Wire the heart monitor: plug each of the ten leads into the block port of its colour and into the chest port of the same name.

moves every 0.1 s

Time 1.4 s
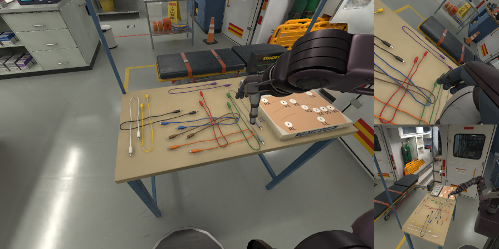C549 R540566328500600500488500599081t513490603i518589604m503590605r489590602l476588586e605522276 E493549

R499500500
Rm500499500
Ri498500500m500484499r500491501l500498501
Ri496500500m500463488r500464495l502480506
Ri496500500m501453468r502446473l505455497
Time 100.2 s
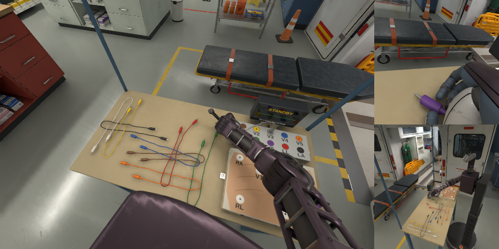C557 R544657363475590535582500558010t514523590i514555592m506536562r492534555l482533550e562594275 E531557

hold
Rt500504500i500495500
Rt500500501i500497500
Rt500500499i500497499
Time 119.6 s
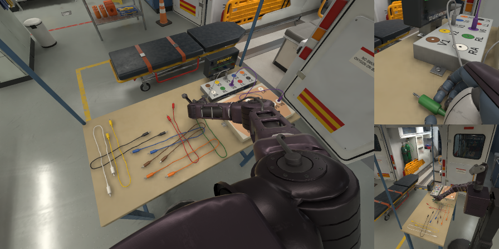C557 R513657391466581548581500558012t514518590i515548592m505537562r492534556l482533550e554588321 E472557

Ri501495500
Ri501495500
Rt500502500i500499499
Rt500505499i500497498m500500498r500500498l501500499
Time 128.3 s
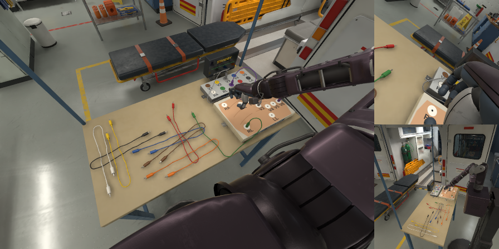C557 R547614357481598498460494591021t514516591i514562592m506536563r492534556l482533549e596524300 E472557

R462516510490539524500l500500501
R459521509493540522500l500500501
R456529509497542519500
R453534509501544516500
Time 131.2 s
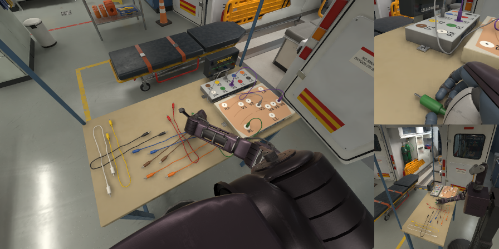C557 R510657370466582545579500561010t515522591i515554592m506536563r492534556l482533550e559610295 E472557

Rt500503500i501495500
Rt499503500i500495500
R500500500t499504500i500495500
Ri500495500
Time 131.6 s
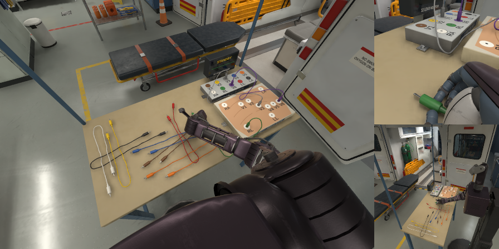C557 R510657370466582545579500561005t515525591i515549592m506536563r492534556l482533550e559610295 E472557

Rt500501499i501498499
Rt500500499i500500499
Rt500499499i500503499
R499499499i499506500
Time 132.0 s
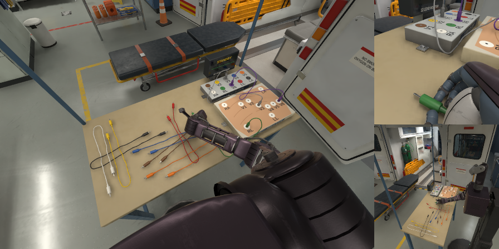C557 R510658370466582545580500561006t515524590i515550592m506536563r492534556l482533550e559610295 E472557

R498498500t499499500i499506500
hold
R499498500
hold
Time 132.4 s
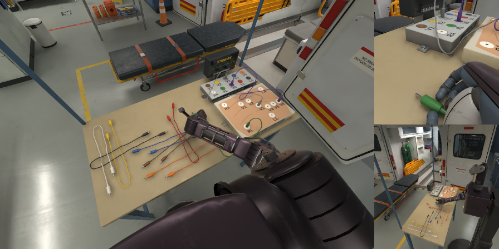C557 R510657370466582545579500561010t514524590i514555592m506536563r492534556l482533550e559610295 E472557

hold
hold
hold
Rt501505500i501495500
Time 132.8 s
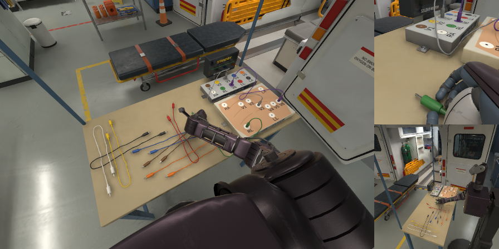C557 R510657370466582545579500561009t514524590i514555592m506536563r492534556l482533550e559610295 E472557

hold
Ri500495500
Rt500499500i500499500
Rt500500499i500497498m500500499r500500499
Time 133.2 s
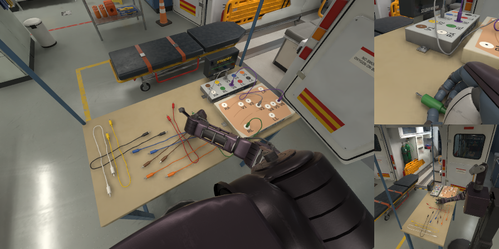C557 R510657370466582545579500561005t515526591i515551592m506536563r492534556l482533550e559610295 E472557

Rt500503498i501495497m500500497r500500497l500500498
Rl501500498
Rm500500497
Ri501496499m500500497r500500498l501500498
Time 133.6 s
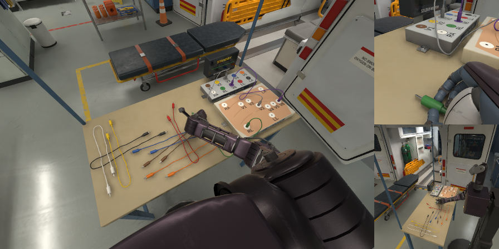C557 R510657370466582545579500561004t515527590i515550591m506536559r492534553l483533548e559610295 E472557

Rr500500498
Rm500500497r500500498l500500498
R499494499t501508497i501492496r500500498
R499484500499499500500t501514493i502487492m500501498r500500498l500501498e507493505
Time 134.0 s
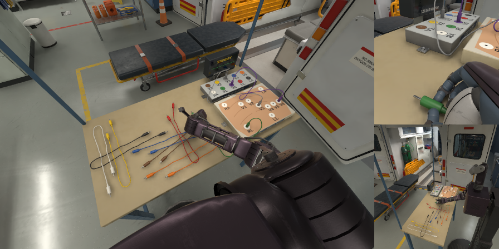C557 R510656370466582545580500561002t514527590i515548591m506536556r492534551l482533546e559609295 E472557

R503470503499493500500t502517491i503485490m500501498r500500498e519485510
R508456508499483499500i503485490r500501498l500501498e535472515
R513446514499473498500t503516492m500501498e548458519
R517441518498465496500r500501498
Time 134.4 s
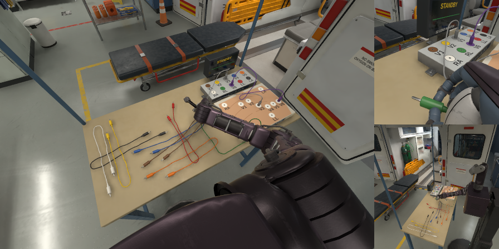C557 R513639373458584534562499578002t514529589i516548591m506538553r492535549l482534544e570600301 E472557

R522442524497460493500l500501499
R527447530496457489500
R531456535497458485500
R535463540498460480500r499501499
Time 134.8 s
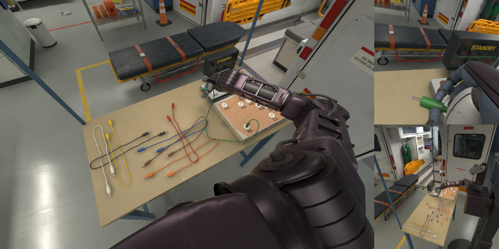C557 R524621384461592506511498599002t514529589i516548592m506538553r492535547l482535543e585576309 E472557

R535470541500466474500
R532479538502473467500
R528487534505480461500
R525494530508487457500
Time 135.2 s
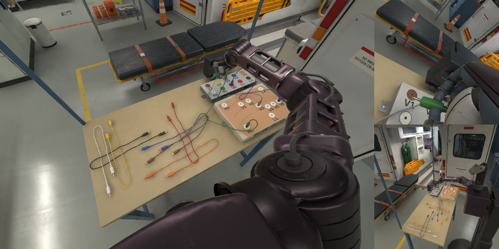C557 R538614399503600503477498597002t514529589i516548592m506538553r491536547l482535543e579568317 E472557

R524502527511492455500
R524512526513495455500
R523524523513497457500
R520537520514499461500
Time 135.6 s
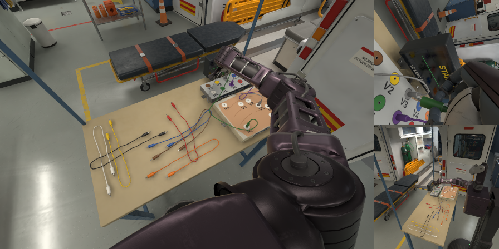C557 R549619410556581518470499595002t514529589i516548592m506538553r491536547l482535543e569571323 E472557

R514544514512499469500
R508547508509499479500
R503540503505499489500
R500532499
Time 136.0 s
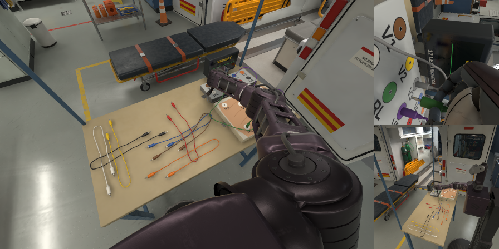C557 R553635413574562526469497595002t514529589i516548592m506538553r491536547l482535543e557581324 E472557

R499520498
R499509498501500500500
hold
hold
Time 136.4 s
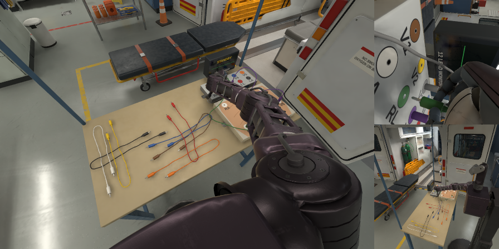C557 R553639413574562526469497595002t514529589i516548592m506538553r491536547l482535543e553584323 E472557

hold
hold
hold
R500498498
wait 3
